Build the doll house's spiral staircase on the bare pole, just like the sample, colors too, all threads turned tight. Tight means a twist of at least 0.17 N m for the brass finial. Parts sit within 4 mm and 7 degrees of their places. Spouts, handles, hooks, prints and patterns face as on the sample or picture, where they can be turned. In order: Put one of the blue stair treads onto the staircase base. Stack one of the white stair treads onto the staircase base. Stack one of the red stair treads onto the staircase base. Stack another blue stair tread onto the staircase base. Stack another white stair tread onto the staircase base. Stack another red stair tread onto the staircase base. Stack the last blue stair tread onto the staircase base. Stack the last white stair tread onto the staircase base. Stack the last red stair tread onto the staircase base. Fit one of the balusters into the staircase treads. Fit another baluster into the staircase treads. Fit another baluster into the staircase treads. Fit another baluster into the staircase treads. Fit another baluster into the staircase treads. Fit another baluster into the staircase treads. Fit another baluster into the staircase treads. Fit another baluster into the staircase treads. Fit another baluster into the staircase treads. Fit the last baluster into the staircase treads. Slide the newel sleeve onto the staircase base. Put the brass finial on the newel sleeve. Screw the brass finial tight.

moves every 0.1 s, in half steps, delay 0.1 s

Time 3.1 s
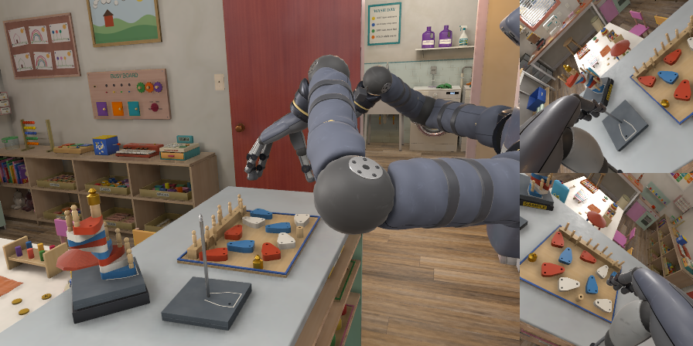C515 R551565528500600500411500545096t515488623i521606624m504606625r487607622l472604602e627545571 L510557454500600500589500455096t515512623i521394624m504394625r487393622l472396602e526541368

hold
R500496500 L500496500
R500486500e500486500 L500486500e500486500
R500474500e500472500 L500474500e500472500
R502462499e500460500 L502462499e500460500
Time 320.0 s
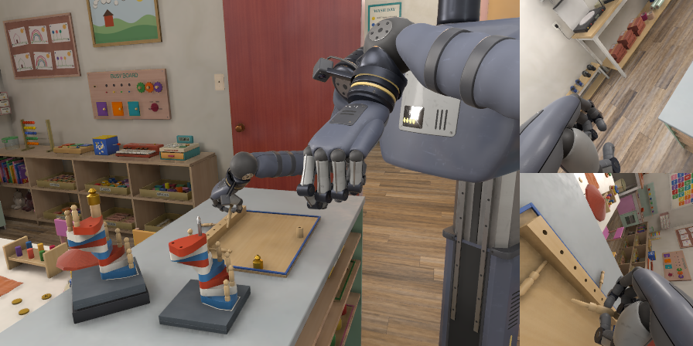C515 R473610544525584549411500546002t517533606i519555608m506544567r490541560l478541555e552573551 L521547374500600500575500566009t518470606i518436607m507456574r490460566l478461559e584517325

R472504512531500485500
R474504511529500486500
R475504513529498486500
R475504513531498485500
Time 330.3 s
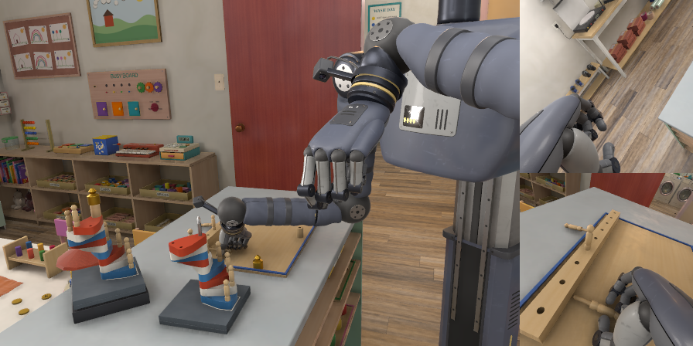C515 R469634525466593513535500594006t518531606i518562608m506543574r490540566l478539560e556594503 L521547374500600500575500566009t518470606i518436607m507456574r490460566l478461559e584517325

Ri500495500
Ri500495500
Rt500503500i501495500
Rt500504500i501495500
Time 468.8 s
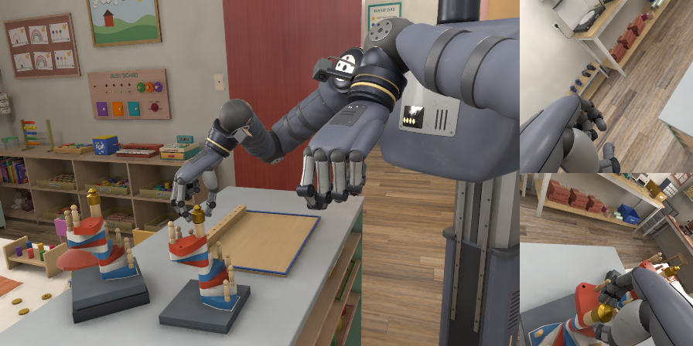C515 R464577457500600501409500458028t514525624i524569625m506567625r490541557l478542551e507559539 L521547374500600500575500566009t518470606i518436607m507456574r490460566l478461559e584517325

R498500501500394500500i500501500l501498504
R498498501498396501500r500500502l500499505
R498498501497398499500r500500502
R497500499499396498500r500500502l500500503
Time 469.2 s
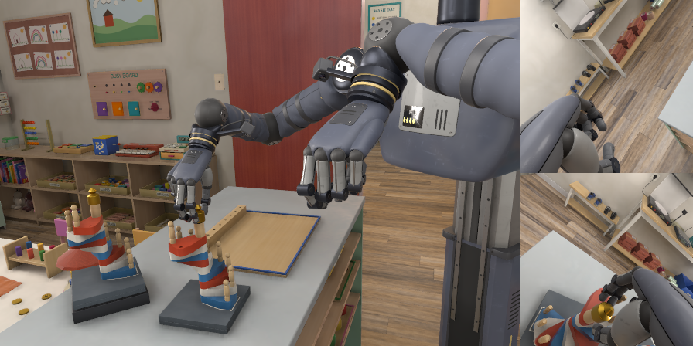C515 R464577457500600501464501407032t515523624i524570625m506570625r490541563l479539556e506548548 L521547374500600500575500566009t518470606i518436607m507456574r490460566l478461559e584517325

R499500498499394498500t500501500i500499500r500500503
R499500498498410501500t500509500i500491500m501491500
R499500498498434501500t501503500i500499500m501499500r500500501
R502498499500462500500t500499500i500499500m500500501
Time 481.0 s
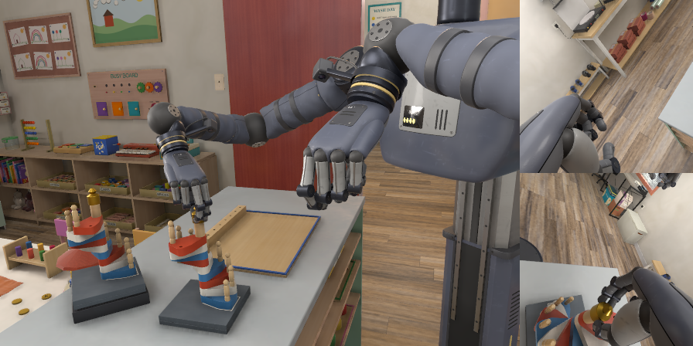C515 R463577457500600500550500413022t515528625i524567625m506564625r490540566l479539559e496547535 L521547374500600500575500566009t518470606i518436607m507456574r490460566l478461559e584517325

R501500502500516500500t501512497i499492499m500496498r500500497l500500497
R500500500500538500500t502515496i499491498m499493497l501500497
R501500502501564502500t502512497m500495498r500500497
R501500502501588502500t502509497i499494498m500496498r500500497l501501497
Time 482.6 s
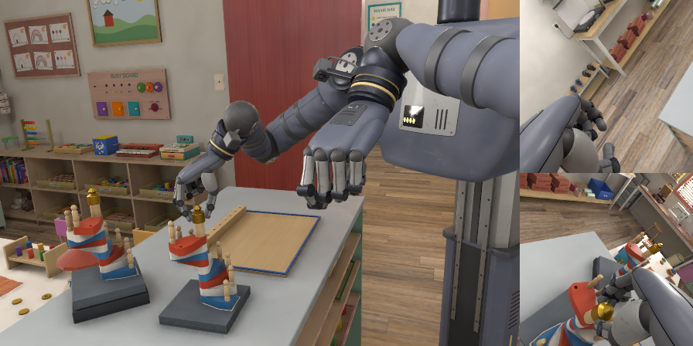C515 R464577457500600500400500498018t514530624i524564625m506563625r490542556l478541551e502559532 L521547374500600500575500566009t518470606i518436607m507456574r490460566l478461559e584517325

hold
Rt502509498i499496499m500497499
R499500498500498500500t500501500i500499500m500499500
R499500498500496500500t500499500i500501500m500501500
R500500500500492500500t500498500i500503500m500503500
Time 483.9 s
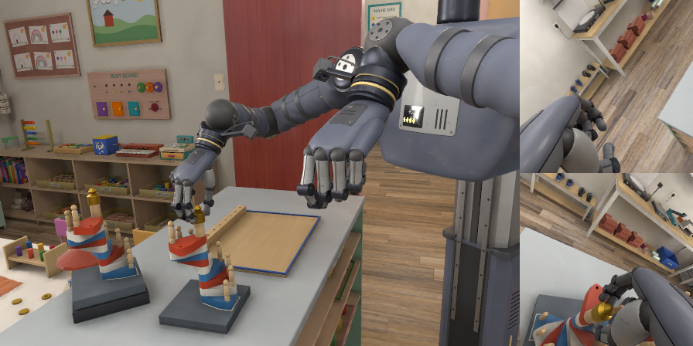C515 R464577457500600501441501420031t514524624i524570625m507570625r490540560l478540554e505543550 L521547374500600500575500566009t518470606i518436607m507456574r490460566l478461559e584517325

R497500499499400498500r500501503l500500502
R498498501497394499500r500500502l500500502
R500498500498400501500t500504500i500495500m500496500r500500502
R501500497500418500500
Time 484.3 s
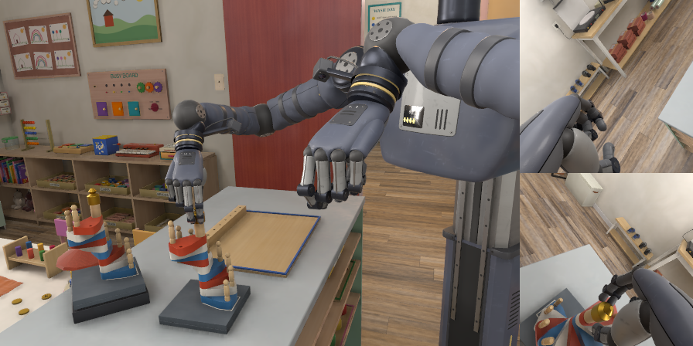C515 R464577457500600501510501400031t515524624i524570625m507570625r490540564l478539558e501543545 L521547374500600500575500566009t518470606i518436607m507456574r490460566l478461559e584517325

R501500497500446500500t500504500i500495500m500496500
R500500500500476500500t500504500i500495500m500496500
Rt500499500m500496500
Ri500499500m500496500
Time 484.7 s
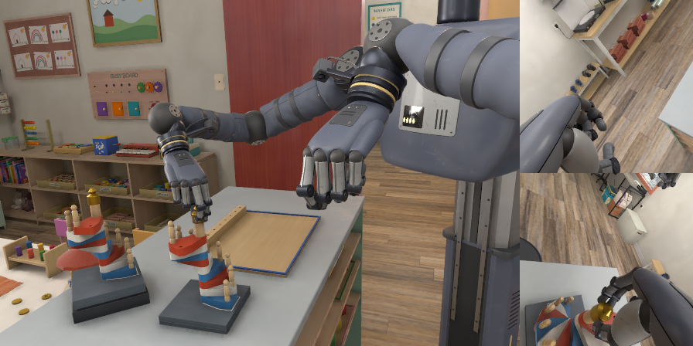C515 R463577457500600500550500413022t515528624i524565626m506565625r490540566l478539559e495545536 L521547374500600500575500566009t518470606i518436607m507456574r490460566l478461559e584517325

R501500502500514500500t500506499i499496499m500499499
R501500502500536500500t501513497i499493498m500496498r500500497l501500498
R499500503500562500500t502518495i498491497m499493497
R501500502500584500500t502516495r500500497l501500497
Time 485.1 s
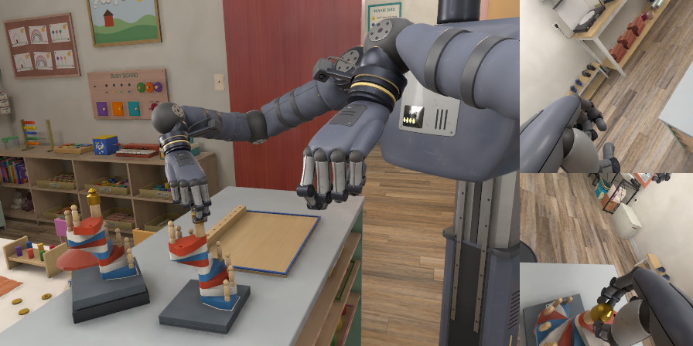C515 R464577457500600500539500408021t515528624i524564626m507564625r490540565l479539559e497545539 L521547374500600500575500566009t518470606i518436607m507456574r490460566l478461559e584517325

R501500502501598502500i498490497m499491497r500500497
R500500500500600500500l501500498e529482544
R502500499500598500500t501515496r500500497l500500498
R502500499500596500500m500492497l500500498
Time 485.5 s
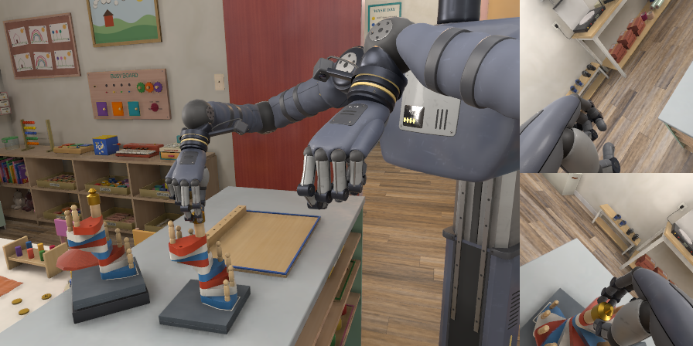C515 R464577457500600501473501404019t515530624i524564625m506564625r490540561l479539556e504541550 L521547374500600500575500566009t518470606i518436607m507456574r490460566l478461559e584517325

R500500500500596500500r500501497l500500498e503536481
R500500500500602500500
R500500500501608502500r500501498l500501498
R500500500501596502500
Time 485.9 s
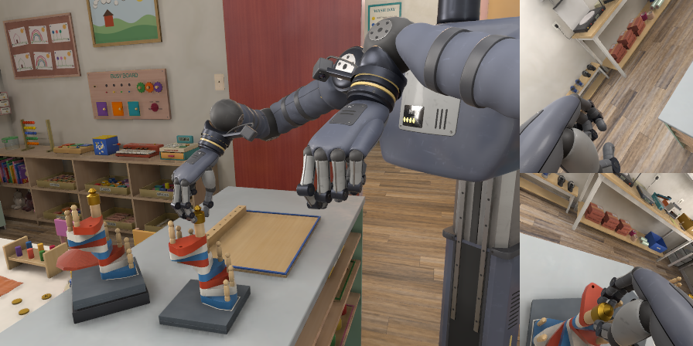C515 R464577457501600500416501445019t515529624i524563625m506563625r490540558l479540553e505547547 L521547374500600500575500566009t518470606i518436607m507456574r490460566l478461559e584517325

R500500500500576500500
R500498500502546499500r500501499l500501499
R500498500502518499500
hold
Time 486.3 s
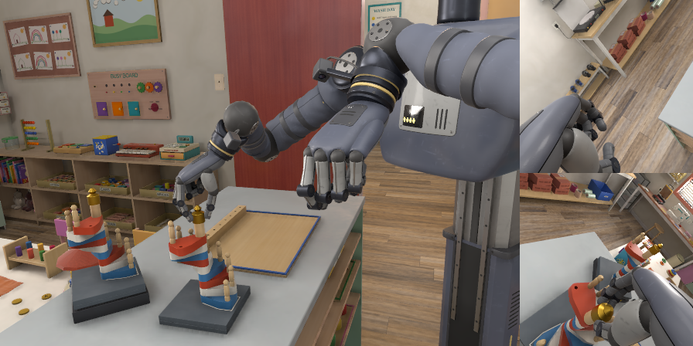C515 R464577457500600500400500498019t514529624i524563625m506563625r490541557l478541552e501558533 L521547374500600500575500566009t518470606i518436607m507456574r490460566l478461559e584517325

Rt503517495m500493497r499501499
Rt502515496i499492498
Rt501507498i500497499m500497499r500501500
Rt500499500i500501500m500501500r501499500
R500500500500498500500t500498500i500502500m500502500
R500500500500496500500t500497500i499503500m500503500
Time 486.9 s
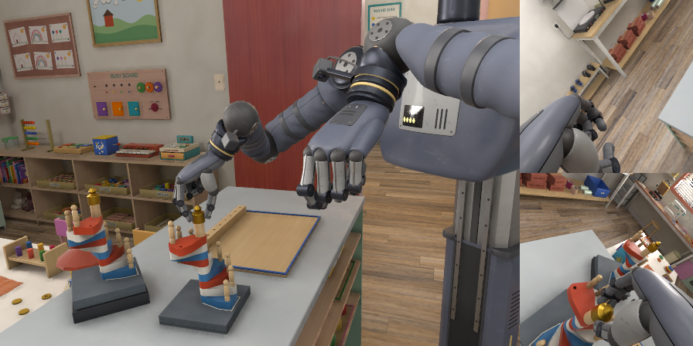C515 R464577457500600500400500499022t514527624i524564626m506564625r490542556l478541551e501558532 L521547374500600500575500566009t518470606i518436607m507456574r490460566l478461559e584517325

R500500500500480500500t500497500i500504500m500504500
R500500500500458500500t500496500i500506500m500504500r500499502l500499501
R501500502500430500500t501498500m500503500r499500505l501498505
R503500501500406500500m500502500r499499505l500499504
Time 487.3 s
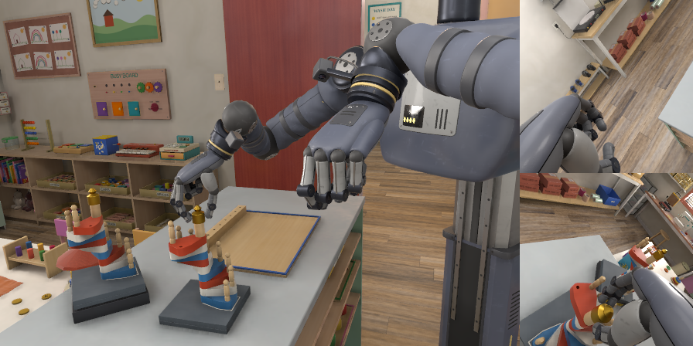C515 R464577457500600500401500483029t514524624i524568626m506568625r491541557l478541551e502555536 L521547374500600500575500566009t518470606i518436607m507456574r490460566l478461559e584517325

R501500502500396500500l500499503
R501500502497398499500r500501504l500500502e507430553
R498498501497404499500r500500504
R497498499498408501500r500501503l501500502
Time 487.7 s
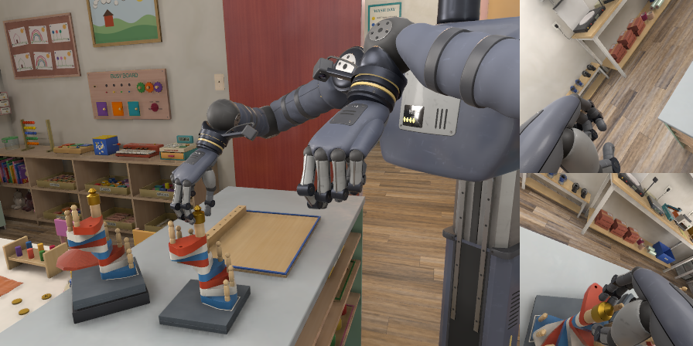C515 R464577457500600501444501417032t515523624i524571626m506570625r490541563l478539556e505540551 L521547374500600500575500566009t518470606i518436607m507456574r490460566l478461559e584517325

R497500499498406501500r500500502
R498500501499402498500l500500502
R500500500499398498500t500503500i500496500m500497500l500500502
R501500497500410500500t500505500i500494500m500496500
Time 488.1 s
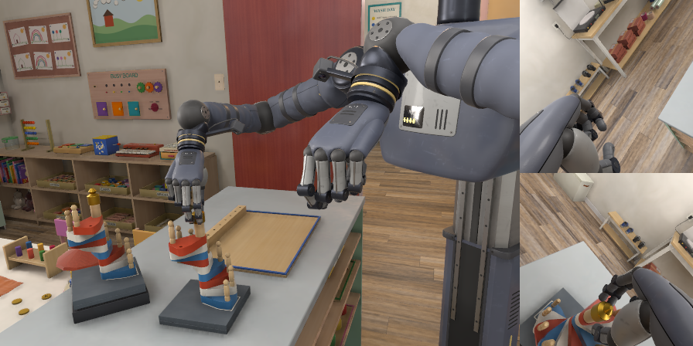C515 R464577457500600501510501401032t515523624i524571626m506570625r490541566l478539558e499543544 L521547374500600500575500566009t518470606i518436607m507456574r490460566l478461559e584517325

R501498497500432500500i500494500m500496500
R500498500500462500500t500504500i500494500m500496500
Rt500504500i500498499m500496500
Rt500504500i500499499m500496500
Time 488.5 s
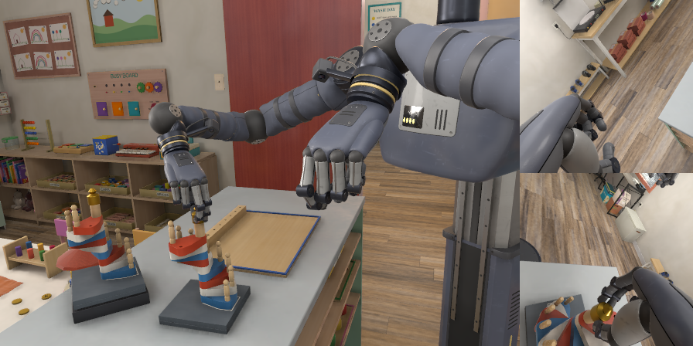C515 R463577457500600500550500413022t515528624i524565626m506565625r490541566l478539559e495545536 L521547374500600500575500566009t518470606i518436607m507456574r490460566l478461559e584517325

R501500502500506500500t500504499i499495499m500499500
R501500502500524500500t501510497i499491498m500496498r500500498l501500498
R501500502500548500500t502510497i499490498r500500497
R501500502501574502500t502511497m500495498l501500497
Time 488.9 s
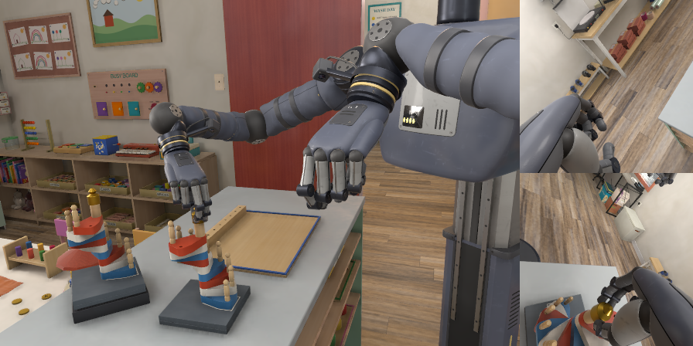C515 R464577457500600500539500408019t514530624i524564626m506563625r490541565l479539558e498544541 L521547374500600500575500566009t518470606i518436607m507456574r490460566l478461559e584517325

R501500502501594502500t503513496i498490497m500495497r500500497
R503500501500600500500t503515496m500494498r500500497l501500498
R503500501498596501500l500500498e526484535
R502500499498594501500i498489497r500500497l500500498
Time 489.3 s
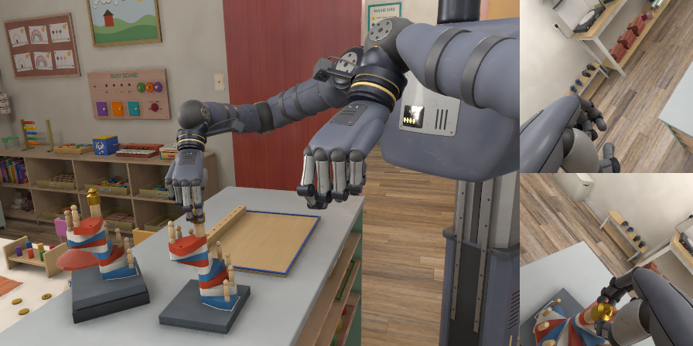C515 R464577457500600501482501402018t514530624i524564626m506563624r490540562l479539556e503540550 L521547374500600500575500566009t518470606i518436607m507456574r490460566l478461559e584517325

R502500499500596500500l500500498
R502500499500598500500
R501500497501604502500t504514495m499494497r500501497l500501498
R501500497501604502500
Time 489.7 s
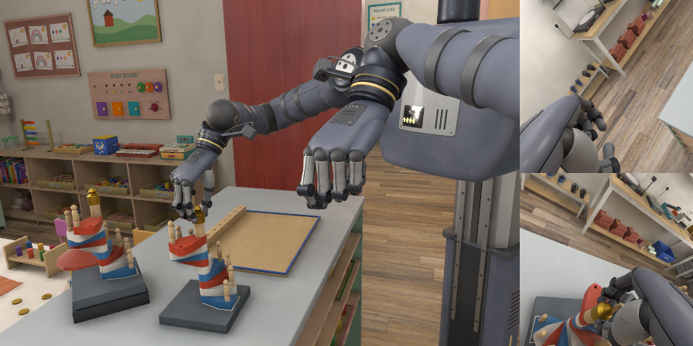C515 R464577457501600500417500444018t514530624i524564626m506563625r490540559l479539553e503547546 L521547374500600500575500566009t518470606i518436607m507456574r490460566l478461559e584517325

R499500498501588502500
R501500497500564500500
R501498497502536499500t504516495i498491497m500496498r499501499l500501499
hold
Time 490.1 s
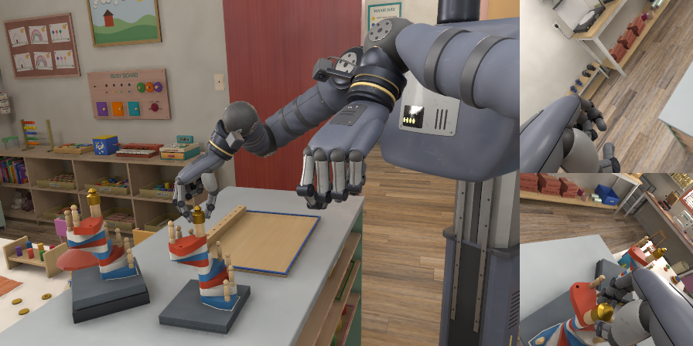C515 R464577457500600499400500494018t514529624i524563626m506562624r490541557l479540552e501555535 L521547374500600500575500566009t518470606i518436607m507456574r490460566l478461559e583517325

hold
Rt504513497i499492498m500497499r500501500
R500498500500498500500t502506499i500496499m500498500
Rt500499500i500499500m500500499r500499500
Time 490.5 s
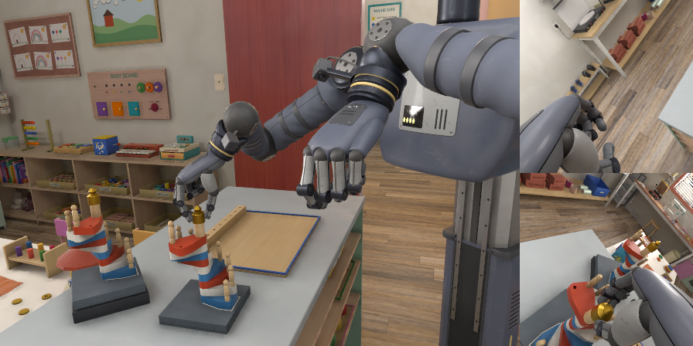C515 R464577457500600500400500499019t514529624i524564626m506563624r490542556l478541551e500556533 L521547374500600500575500566009t518470606i518436607m507456574r490460566l478461559e584517325

R500502500500498500500t500499500i500501500m500501500r500499500
R499504498500496500500t500498500i499503500m500503500
R502504499500484500500t500497500i500504500m500504500
R502502499500468500500t501496500i500506500m500505501r500499502l500499502
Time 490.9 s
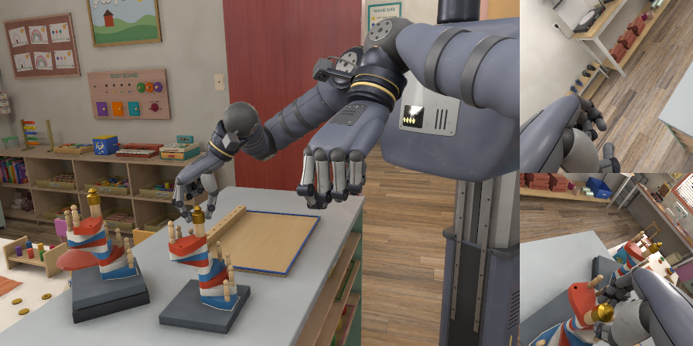C515 R464578457500600500400500496023t514527624i523566626m506564624r490541556l478541551e500556533 L521547374500600500575500566009t518470606i518436607m507456574r490460566l478461559e584517325

R501500502500440500500m500504501r500499503l500499503
R499500503500416500500m501503501r500499507l501497504
R499500503500402500500l501499505
R501500502499398498500r500500504
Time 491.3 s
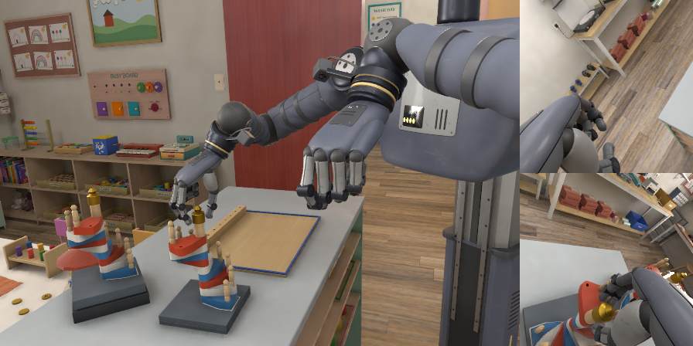C515 R464578457500600501414501450032t514523624i524571626m506569625r490540561l478539555e503549544 L521547374500600500575500566009t518470606i518436607m507456574r490460566l478461559e584517325

R500498500497402499500i500499500m500501500r500501503l500501503e502440536
R497498499498406501500r500500502l500500502
R496498502498408501500r500500502
R498500501497406499500
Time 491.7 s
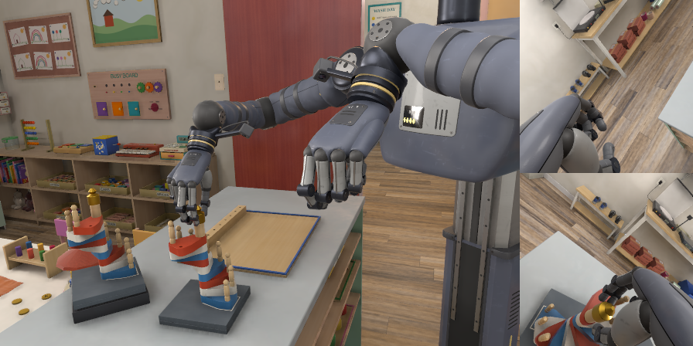C515 R464578457500600501468501405032t514523624i524570626m506570625r490540565l478539559e504538552 L521547374500600500575500566009t518470606i518436607m507456574r490460566l478461559e584517325

R500500500499404498500
R499500498500404500500
R499498498500410500500t501505501i500493500m500495500
R499498498500434500500t501509501
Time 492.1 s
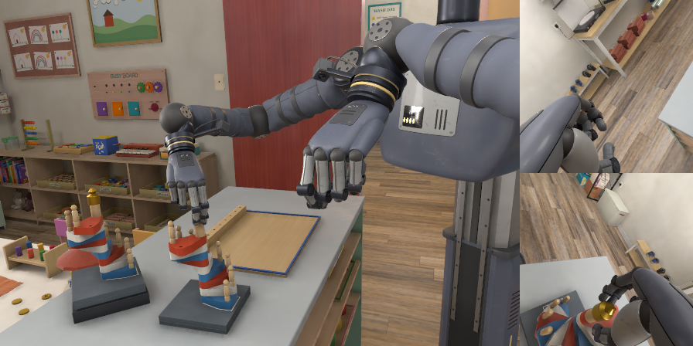C515 R463578457500600500536500407032t514523624i524570626m506570625r490540566l478539559e498542543 L521547374500600500575500566009t518470606i518436607m507456574r490460566l478461559e583517325

R502500499500460500500t500504500i500493499m500495500
R501500502500482500500t500505500i500498499m500495500
R501500502500496500500t501510497i499493498m500496498
Rt503524492i498487496m499491496r500500497l501500498
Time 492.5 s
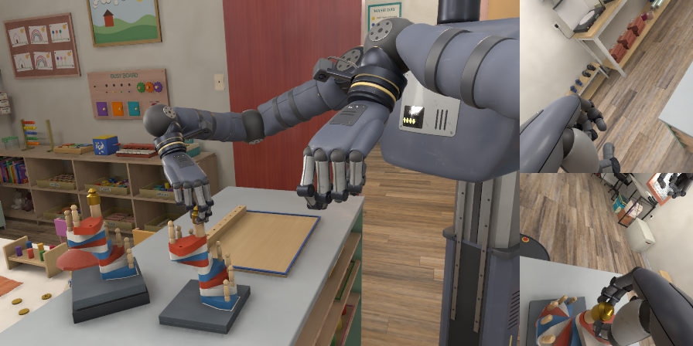C515 R463578457500600500559500419021t515529625i524565626m506564626r490540566l478539559e494544534 L521547374500600500575500566009t518470606i518436607m507456574r490460566l478461559e584517325

R501502502500504500500t504533486i497481494m499486493
R500504500t504530487i497482494r500500497l501501497
R502506499500506500500t504528489m500488495r500500497
R502506499501518502500t504525490i498484494m500489495l501500498
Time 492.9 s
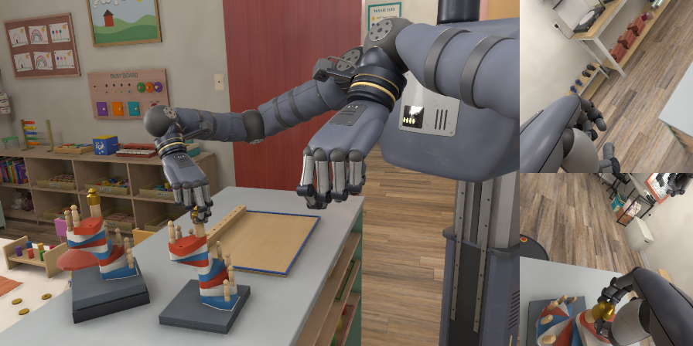C515 R463578457500600500557500418018t514531624i523564626m506563624r490540563l479540556e494544535 L521547374500600500575500566009t518470606i518436607m507456574r490460566l478461559e584517325

R501506502503540501500t504526490i498484495m500490496r500500497l500500498
R501506502502570499500t504525491i498486495m500491496l500500498
R501506502500594500500t504523492i498486496m500491497r500501497l500500498
R501506502498600501500i498487496m500492497l500501498
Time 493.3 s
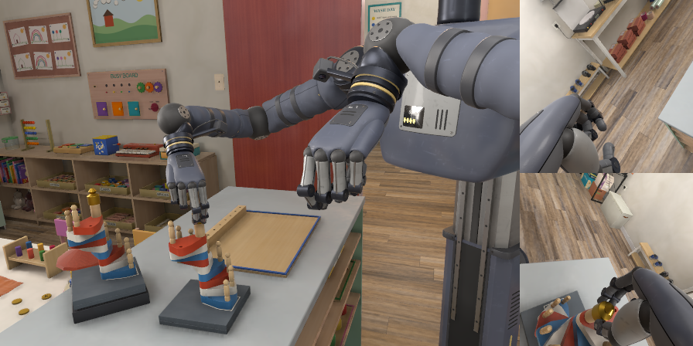C515 R463578457500600501514501401018t514530624i524564625m506563624r490540559l479540554e500541545 L521547374500600500575500566009t518470606i518436607m507456574r490460566l478461559e584517325

R503506501500598500500t504522492r500501498l500501498e531476548
R504506498500598500500t504521493m499492497r500501498e530520520
R502506499500598500500t504520493i498487496l500501499e527556497
R502506499498582501500t504521493r499501499l500501499
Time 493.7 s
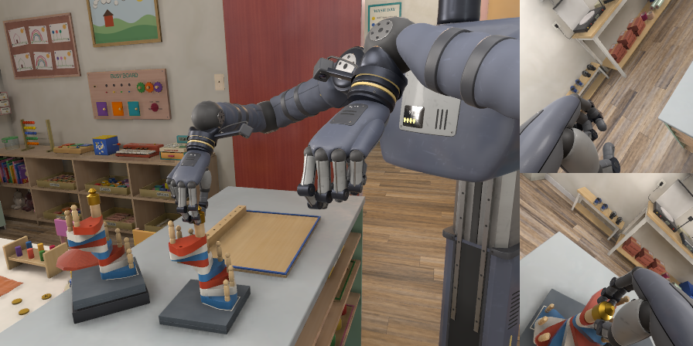C515 R464578457500600501453500412018t514530624i524564626m506563624r490542557l478541552e505540551 L521547374500600500575500566009t518470606i518436607m507456574r490460566l478461559e584517325

R501506497500558500500
R499506498500532500500t504523492i498487496r499501499
hold
hold
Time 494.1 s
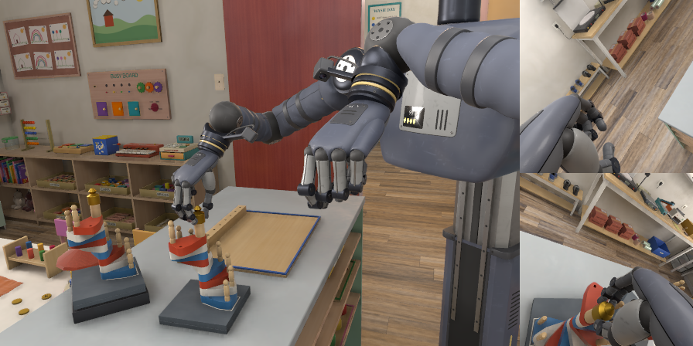C515 R464578457500600500425500434018t514530624i524563626m506563624r490542556l478542551e506548548 L521547374500600500575500566009t518470606i518436607m507456574r490460566l478461559e583517325

hold
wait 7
R499506498500518500500
R501506497502542499500
R501506497502570499500
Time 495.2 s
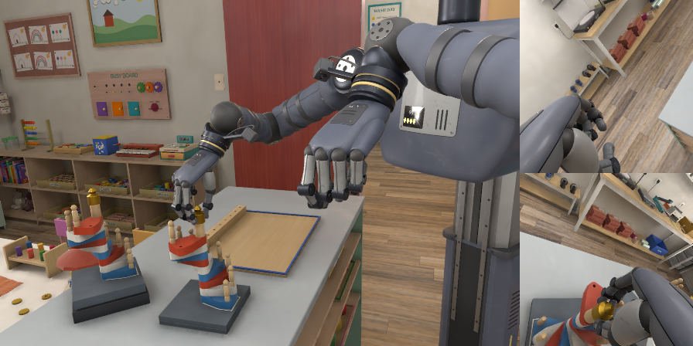C515 R464578457500600500422499438018t515530624i524563626m506563624r489543556l478542551e506549548 L521547374500600500575500566009t518470606i518436607m507456574r490460566l478461559e583517325

R499506498500590500500
R499506498500582500500
R499504498500558500500
R499506498500530500500
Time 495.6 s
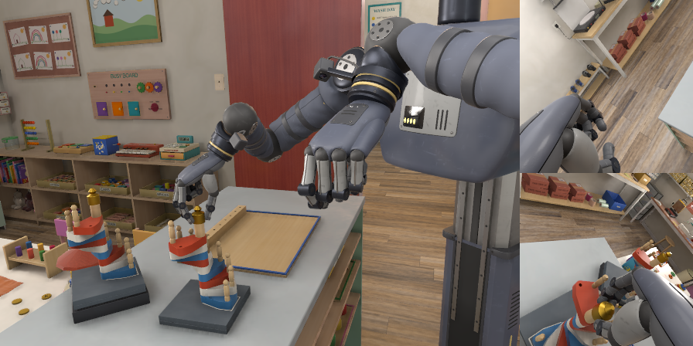C515 R464578457500600500401500488018t514530624i524563626m506563624r489543556l478542551e504559534 L521547374500600500575500566009t518470606i518436607m507456574r490460566l478461559e583517325

Rt505522492
R499504498502502499500
hold
hold
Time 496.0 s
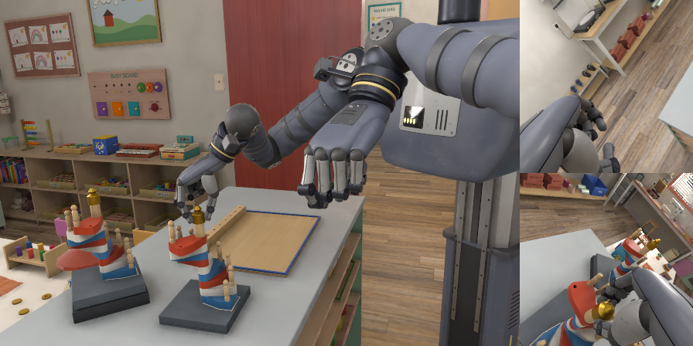C515 R464578457500600500400500501018t515530624i524564626m506563624r489543556l478542551e503562530 L521547374500600500575500566009t518470606i518436607m507456574r490460566l478461559e583517325

hold
Rt505523492i498486495
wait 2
R499502498
R499498498500498500500t503518495i498489497m500495498
Rt501506498i499496499m500498499
R499498498500498500500t500499500i500501500m500501500
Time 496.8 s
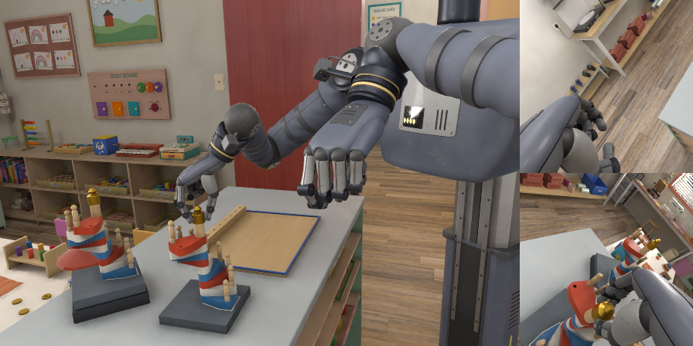C515 R464578457500600500400500501018t515530624i524564626m506563624r489543556l478542551e503562530 L521547374500600500575500566009t518470606i518436607m507456574r490460566l478461559e583517325

R499498498500498500500t500498500i500502500m500502500
R499500498500494500500t500497500i500503500m500503500
R499500498500484500500t500497500i500504500m500504500
R500500500500470500500t501496500i500505500m500505501r500500503l501498502
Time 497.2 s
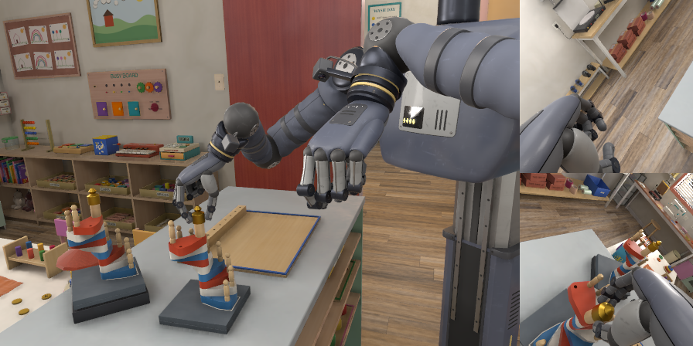C515 R464578457500600500400500497025t515526624i524566626m506565624r489543556l478542551e503561531 L521547374500600500575500566009t518470606i518436607m507456574r490460566l478461559e584517325

R501500502500442500500r500499504l500499503
R501500502500416500500t500498500r500498507l501498506
R501500502499400498500m501501500r500499504l500500504
R501498502497394499500r500500504l500500502
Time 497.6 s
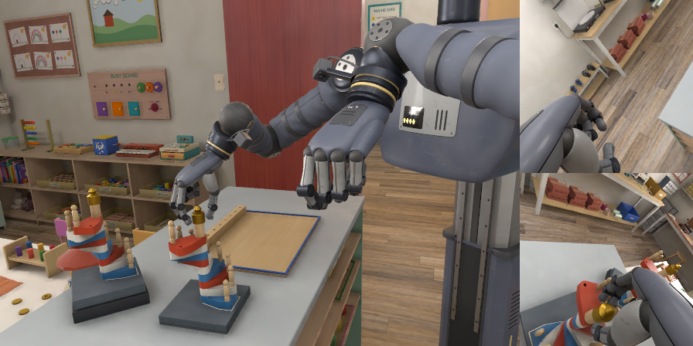C515 R464578457500600501409501459032t515523624i524570626m506569625r490541560l478540554e505555541 L521547374500600500575500566009t518470606i518436607m507456574r490460566l478461559e584517325

R498498501497398499500m500501500r500500502l500500502e501436543
R497498499498402501500m500501500r500500502
R497498499498404501500r500500502
R498500501497404499500l501500501
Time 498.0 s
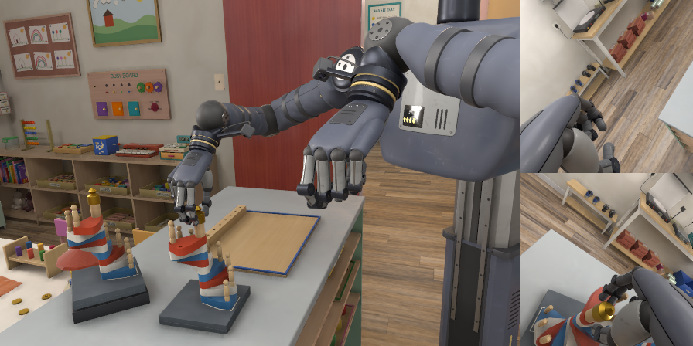C515 R464578457500600501461501408033t515523624i524571626m506570625r490541564l478540558e505543550 L521547374500600500575500566009t518470606i518436607m507456574r490460566l478461559e584517325

R498500501499402498500r500499501
R500500500500402500500l501500501
R499498498500416500500t500505500i500494500m500495500l500499501
R499498498500440500500
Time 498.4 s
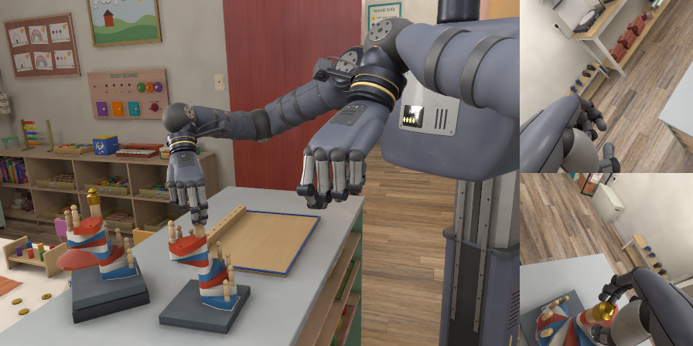C515 R464578457500600500538500408033t515523624i524570626m506571625r490540566l479540559e497546537 L521547374500600500575500566009t518470606i518436607m507456574r490460566l478461559e584517325

R502500499500466500500t500505500i500494500m500495500
Rt500504500i500494500m500495500
R501500502500500500500t500499500i499498500m500498500
Rt501512497i499493498m500495498r500500499l501500499
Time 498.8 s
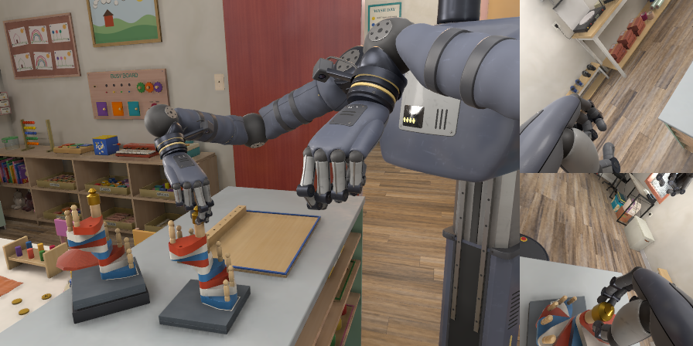C515 R464578457500600500557500418022t515528625i524564626m506565626r490540566l478539560e495547534 L521547374500600500575500566009t518470606i518436607m507456574r490460566l478461559e584517325

R498502501500502500500t502523492i498488495m499490495r500500497l501501497
R498506501t503528489i498486494m499487494
R500506500500510500500t503525490i498487495r500500497l501501497
R500506500500524500500t503527489i497485495m500487494r500500497l501500498
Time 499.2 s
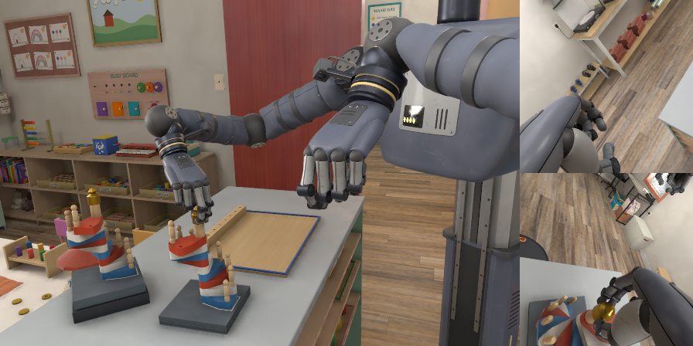C515 R464578457500600500556500417018t515530624i524563625m506564625r490540563l479540557e495547535 L521547374500600500575500566009t518470606i518436607m507456574r490460566l478461559e584517325

R500506500500550500500t503531487i497484494m500485493l500500498
R500506500500578500500r500500497l500500498
R501506502500596500500t503530488m499486494l500500498
R501506502500600500500t503529488i497485495r500501497l500501498
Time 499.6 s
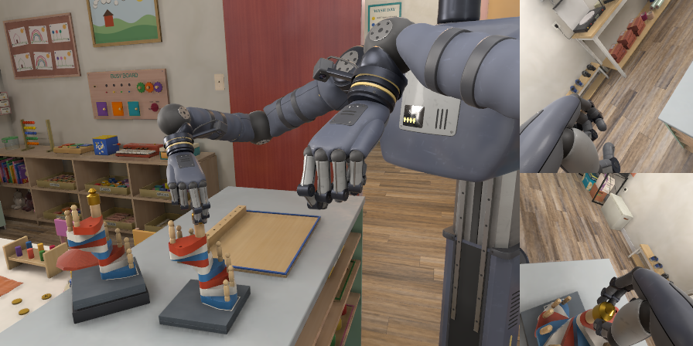C515 R464578457500600500525500403018t515530624i524562625m507563624r490540560l479540554e500546542 L521547374500600500575500566009t518470606i518436607m507456574r490460566l478461559e584517325

R500504500500590500500t503527489i497486495m499487494l500501498e529492538
R500504500500566500500
R498504501500540500500t504526490i498486495m499487495r500501498l500501498
R498504501500518500500
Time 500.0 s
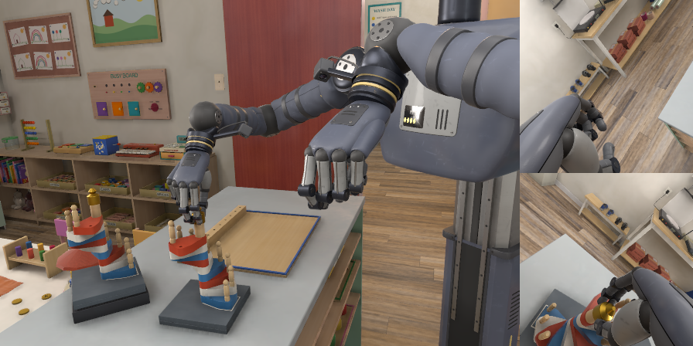C515 R464578457500600500464500407018t514530623i523563625m507564624r490541558l478541552e505543550 L521547374500600500575500566009t518470606i518436607m507456574r490460566l478461559e584517325

Rr500501499
Rt503525491i498487496m499488495r500502499
hold
R498504501500510500500
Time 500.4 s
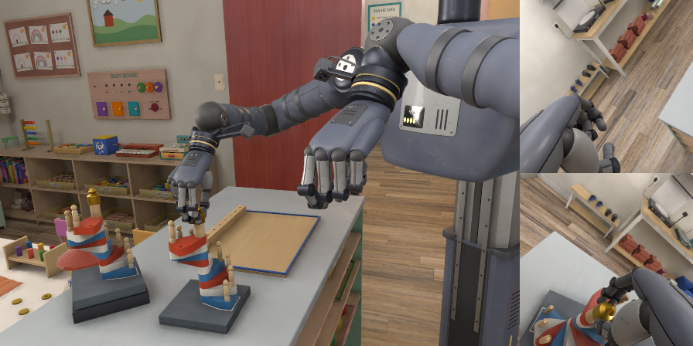C515 R464578457500600500457500410018t515530624i525562625m506564625r490543556l478542551e506543551 L521547374500600500575500566009t518470606i518436607m507456574r490460566l478461559e584517325

R498504501500528500500
R500506500500552500500t503524491i497488496m500489495
R500506500502578499500t503523492
R500506500502598499500
